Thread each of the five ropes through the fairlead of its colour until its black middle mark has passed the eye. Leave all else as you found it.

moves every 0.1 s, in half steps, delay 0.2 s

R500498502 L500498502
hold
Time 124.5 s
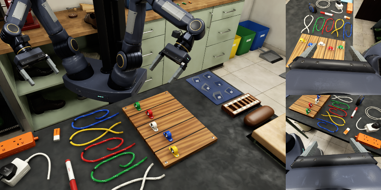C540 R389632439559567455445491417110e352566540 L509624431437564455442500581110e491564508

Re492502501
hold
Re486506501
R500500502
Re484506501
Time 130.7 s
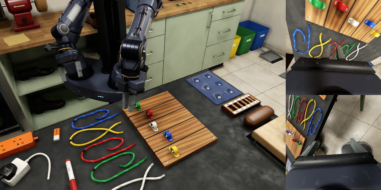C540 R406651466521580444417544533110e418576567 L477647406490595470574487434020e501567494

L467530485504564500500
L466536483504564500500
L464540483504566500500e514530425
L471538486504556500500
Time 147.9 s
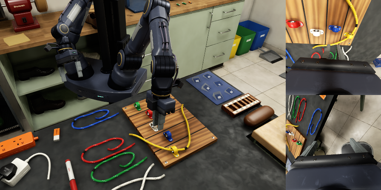C540 R406651465521580444417544533110e418576567 L502651386492597477554485417020e507573475

L406540478499500512500
L420548481499500510500
L439546487499500508500
L461532491499500506500
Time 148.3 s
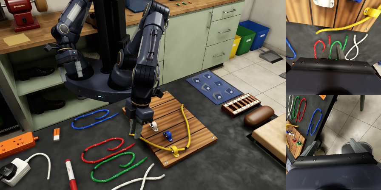C540 R406651465521580444417544533110e418576567 L482657380483596477556490418020e505576468

L482516498500500504500
L494504501
L498498502
hold
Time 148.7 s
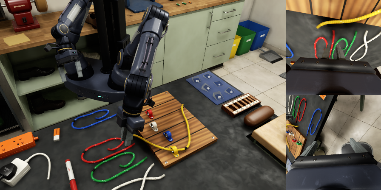C540 R406651465521580444417544533110e418576567 L475663378479595477556493418020e505578463

L498498502
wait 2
L494510501500500500495
L488524497500502500500
L488532497
L492528501
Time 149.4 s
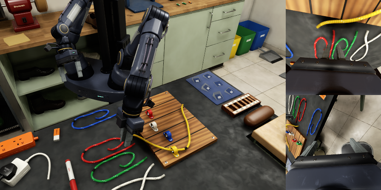C540 R406651465521580444417544533110e418576567 L474665378479595477556493418020e505579462

L496522502
L498520502
L500512502
L500504502
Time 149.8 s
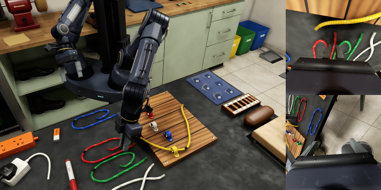C540 R406651465521580444417544533110e418576567 L473671378478595478556493417015e505581459

hold
hold
hold
L498500502500500500485
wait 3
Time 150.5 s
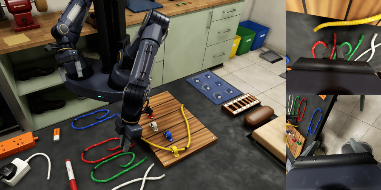C540 R406651465521580444417544533110e418576567 L473672378478595477556493417015e505581458

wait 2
L498494502
L499476506
L499450510
L497426516
